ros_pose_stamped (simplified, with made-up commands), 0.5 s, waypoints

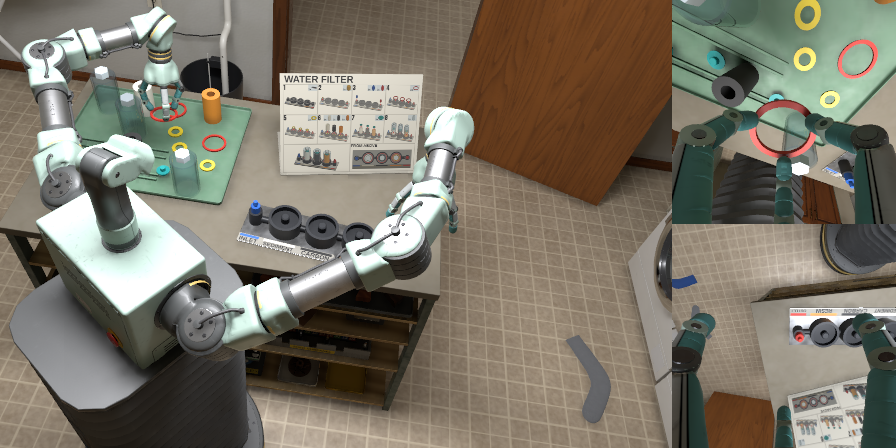R 600 -284 320, 0 0 -100, 0 100 0, 142, tips 0 -82 147, 71 41 147, -71 41 147. L 442 479 202, -14 -8 -99, 99 1 -14, 56, tips 0 33 147, 33 -19 147, -33 -19 147. Base. Camera -241 -662 1321, 51 37 -78, 68 -73 9
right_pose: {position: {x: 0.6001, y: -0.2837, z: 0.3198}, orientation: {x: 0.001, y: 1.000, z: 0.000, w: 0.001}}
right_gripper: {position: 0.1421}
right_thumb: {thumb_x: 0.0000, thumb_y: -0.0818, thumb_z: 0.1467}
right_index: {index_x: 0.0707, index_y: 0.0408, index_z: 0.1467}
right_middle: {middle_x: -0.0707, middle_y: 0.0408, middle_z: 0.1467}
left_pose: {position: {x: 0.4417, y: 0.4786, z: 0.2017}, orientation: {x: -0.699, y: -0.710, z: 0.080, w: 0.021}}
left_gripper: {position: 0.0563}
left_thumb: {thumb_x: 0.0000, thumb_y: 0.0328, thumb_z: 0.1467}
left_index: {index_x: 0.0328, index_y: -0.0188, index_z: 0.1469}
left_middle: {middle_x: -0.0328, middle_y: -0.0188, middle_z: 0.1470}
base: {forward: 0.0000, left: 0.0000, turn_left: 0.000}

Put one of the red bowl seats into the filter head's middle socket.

right_pose: {position: {x: 0.5992, y: -0.2829, z: 0.3204}, orientation: {x: 0.001, y: 1.000, z: 0.000, w: -0.001}}
left_pose: {position: {x: 0.4411, y: 0.4796, z: 0.2023}, orientation: {x: -0.700, y: -0.710, z: 0.076, w: 0.022}}
left_gripper: {position: 0.0416}
left_thumb: {thumb_x: 0.0000, thumb_y: 0.0234, thumb_z: 0.1442}
left_index: {index_x: 0.0202, index_y: -0.0113, index_z: 0.1435}
left_middle: {middle_x: -0.0196, middle_y: -0.0114, middle_z: 0.1431}
base: {forward: -0.0455, left: 0.0414, turn_left: -0.262}
